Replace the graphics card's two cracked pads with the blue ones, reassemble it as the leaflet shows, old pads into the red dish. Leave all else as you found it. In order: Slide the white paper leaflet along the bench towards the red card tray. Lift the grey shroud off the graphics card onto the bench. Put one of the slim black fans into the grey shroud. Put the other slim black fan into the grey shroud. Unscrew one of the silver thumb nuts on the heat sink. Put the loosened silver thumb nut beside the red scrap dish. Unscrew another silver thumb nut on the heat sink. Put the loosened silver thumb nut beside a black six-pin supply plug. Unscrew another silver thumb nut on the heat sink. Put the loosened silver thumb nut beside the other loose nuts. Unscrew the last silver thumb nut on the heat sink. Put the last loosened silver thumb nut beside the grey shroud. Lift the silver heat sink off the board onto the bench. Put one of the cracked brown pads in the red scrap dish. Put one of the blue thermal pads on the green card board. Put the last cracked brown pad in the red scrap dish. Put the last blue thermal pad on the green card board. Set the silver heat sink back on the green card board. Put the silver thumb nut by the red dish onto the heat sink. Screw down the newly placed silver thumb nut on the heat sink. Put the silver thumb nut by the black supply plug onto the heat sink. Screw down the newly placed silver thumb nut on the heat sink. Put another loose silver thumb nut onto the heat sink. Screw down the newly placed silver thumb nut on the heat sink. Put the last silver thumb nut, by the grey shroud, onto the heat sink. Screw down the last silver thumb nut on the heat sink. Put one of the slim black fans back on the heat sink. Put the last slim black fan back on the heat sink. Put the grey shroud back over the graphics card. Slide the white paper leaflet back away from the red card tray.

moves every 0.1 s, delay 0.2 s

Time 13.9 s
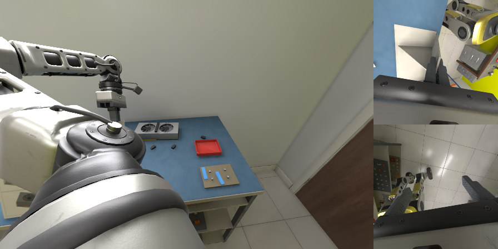C535 R598557186500600500554500416110e578535124 L436569335507587451512450414003e406506296 E557536

L472499503501496500500
L472500502500496500500
L472500502500497500500e500497497
L472500502500497501500e503492499
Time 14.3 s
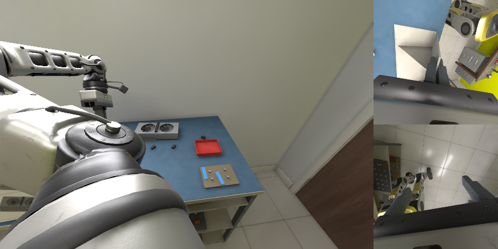C535 R598557186500600500554500416110e578535124 L423569336510587452518450415003e405506293 E557536

L472499502500496501500e503494501
L472499502500496500500e505492503
L471499502500496500500e506491506
L472500503500497501500e507492509
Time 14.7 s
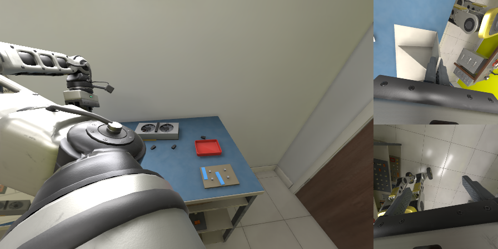C535 R598557186500600500554500416110e578535124 L411569337514587452523450416003e406503294 E557536

L472500503500497501500e505496509
L472499503500497501500e503500510
L472499502500497501500e504499512
L476500502500497501500e504501512
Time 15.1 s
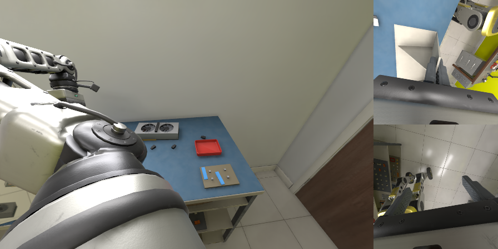C535 R598557186500600500554500416110e578535124 L398569338516587453527450418003e408502298 E557536

L481500502500498501500
L490499501
L496499499
hold
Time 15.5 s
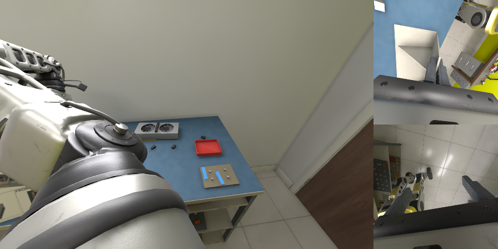C535 R598557186500600500554500416110e578535124 L389569339518587454531450419003e409503301 E557536

hold
hold
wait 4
L500499500499500500540
L500499500499500500540
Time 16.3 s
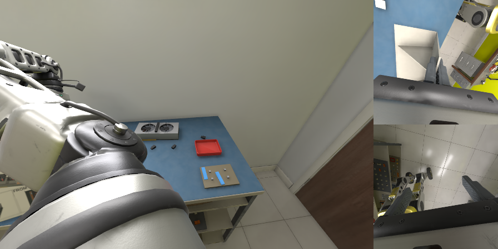C535 R598557186500600500554500416110e578535124 L388569339518587454531451419003e409503301 E557536

L500499500500500501540
L500500500500500501523
hold
hold
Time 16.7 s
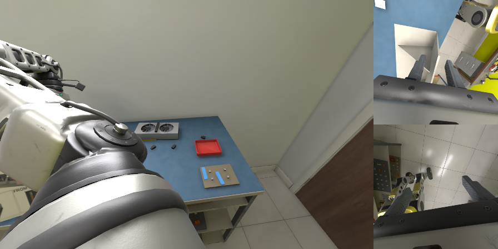C535 R598557186500600500554500416110e578535124 L388569339518587454531450419056e409503302 E557536

L505500503
L514499506
L524499510
L532498514500499500500
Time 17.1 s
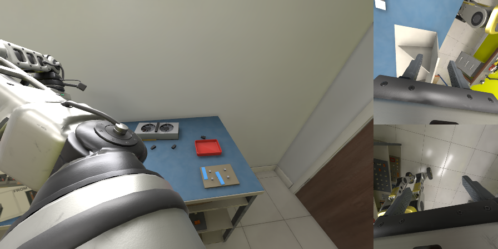C535 R598557186500600500554500416110e578535124 L391569340518587453531450419056e409502302 E557536

L537498516
L538498517
L537503521500496503500
L535512527502490507500
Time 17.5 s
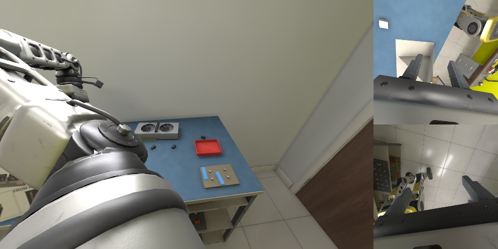C535 R598557186500600500554500416110e578535124 L406568347518587453532450419056e412500305 E557536

L534521533505484510500
L533526537507479512500
L533528540508477513493
L533529541508476513500
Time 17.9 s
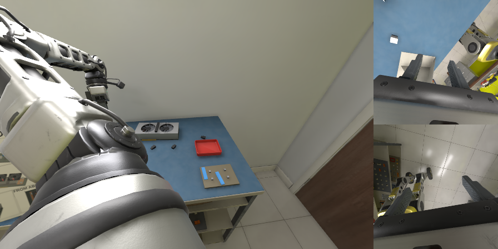C535 R598557186500600500554500416110e578535124 L422576361514592462556461427056e417500314 E557536

L533529541509475512491
L532529542510475511500
L532529542510475510500
L532530541510474509500
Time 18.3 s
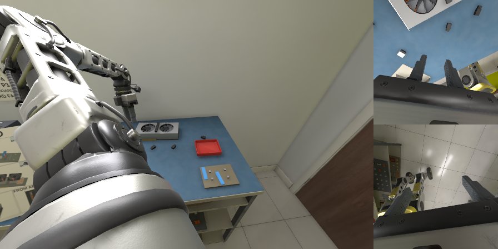C535 R598557186500600500554500416110e578535124 L435587377508597476582480446040e422503323 E557536

L531531539510474507500
L528531537510475506500
L522527529508478504500
L513521518506484503500
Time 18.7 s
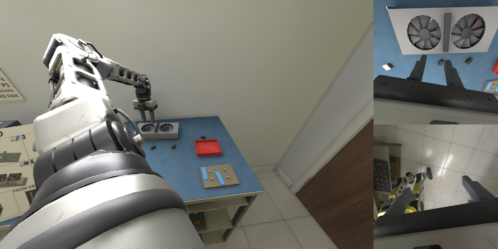C535 R598557186500600500554500416110e578535124 L449601394502600492598496481040e430513335 E557536

L506513510504491502500
L502506504
L500501501500499500500
hold
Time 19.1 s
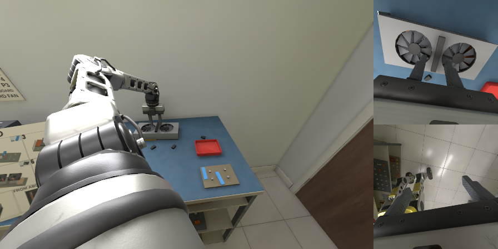C535 R598557186500600500554500416110e578535124 L454609401499600499600501501040e434523340 E557536

hold
Le497504499
Le495507498
hold
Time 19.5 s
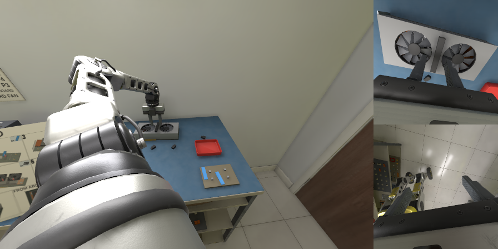C535 R598557186500600500554500416110e578535124 L454609401499600499600501502040e433524339 E557536

Le496506498
hold
Le496507498
hold
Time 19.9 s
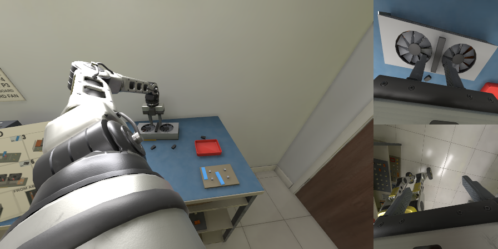C535 R598557186500600500554500416110e578535124 L454609401500600499600500502040e432527339 E557536

Le496507498
hold
hold
Le498504500
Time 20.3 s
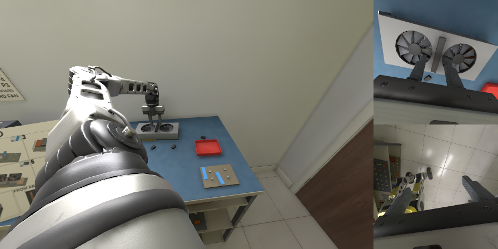C535 R598557186500600500554500416110e578534124 L454609401500600499600500502040e430529338 E557536

hold
Le497505500
hold
hold
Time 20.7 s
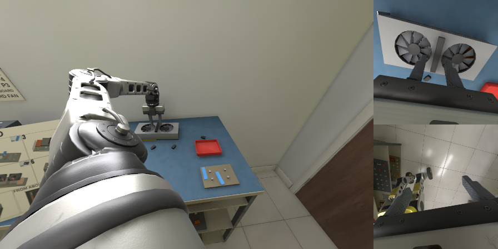C535 R598557186500600500554500416110e577534124 L454609401499600499600501502040e430531338 E557536

hold
L501509501501501500500
L501516502
L501514502501500499500
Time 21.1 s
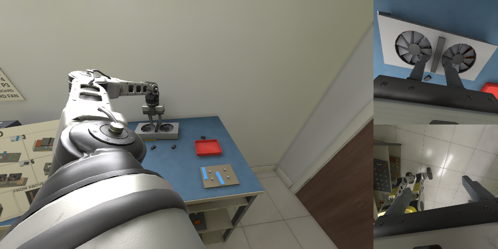C535 R598557186500600500554500416110e577534124 L454610401499600499600501501040e430532338 E557536

L501509501
L500504500
hold
hold
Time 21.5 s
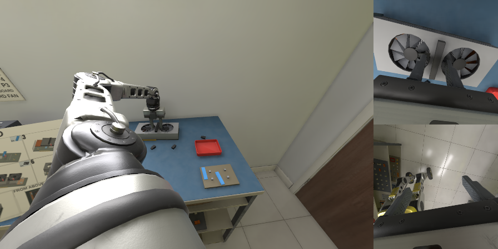C535 R598557186500600500554500416110e578534124 L455615402500600500600500501040e431533339 E557536

L500499500500500500460
hold
L500500500
hold
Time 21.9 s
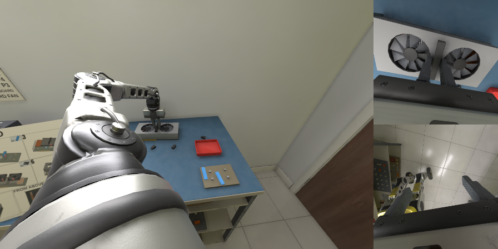C535 R598557186500600500554500416110e577534124 L455615402500600500600500501013e431533339 E557536

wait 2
L500500494
L501500488
L502500483
L502500483
